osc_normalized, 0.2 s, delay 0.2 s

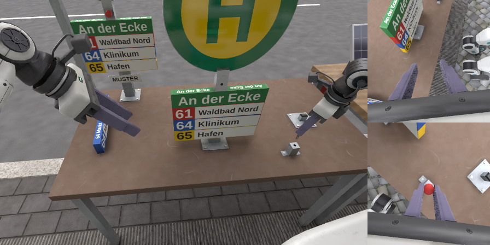R 471 -280 144, 21 4 -98, 44 -89 6, 22. L 478 294 328, 11 -55 -83, -98 -21 1, 54. Base. Camera 103 251 664, 70 -17 -69, -26 -97 -2

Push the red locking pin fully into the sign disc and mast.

[0.015, 0.131, 0.099, -0.174, -0.087, 0.111, 1.00, 0.000, 0.000, 0.000, 0.000, 0.000, 0.000, 0.16, 0.000, 0.000, 0.000]
